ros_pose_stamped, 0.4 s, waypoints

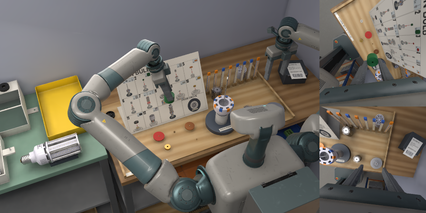R 494 -414 248, 0 0 -100, -1 -100 0, 72. L 535 89 293, -9 -29 -95, 96 -28 0, 41. Base. Camera -465 514 1468, 61 -23 -76, -38 -93 -2
right_pose: {position: {x: 0.4941, y: -0.4145, z: 0.2476}, orientation: {x: -1.000, y: 0.004, z: 0.002, w: 0.001}}
right_gripper: {position: 0.0723}
left_pose: {position: {x: 0.5348, y: 0.0893, z: 0.2935}, orientation: {x: 0.791, y: 0.592, z: -0.123, w: 0.091}}
left_gripper: {position: 0.0410}
base: {forward: 0.0000, left: 0.0000, turn_left: 0.000}

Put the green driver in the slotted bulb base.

right_pose: {position: {x: 0.4942, y: -0.4148, z: 0.2474}, orientation: {x: -1.000, y: 0.004, z: 0.002, w: 0.001}}
left_pose: {position: {x: 0.5134, y: -0.0592, z: 0.3768}, orientation: {x: 0.849, y: 0.504, z: -0.134, w: 0.080}}
left_gripper: {position: 0.0361}
base: {forward: 0.0001, left: -0.0001, turn_left: 0.000}
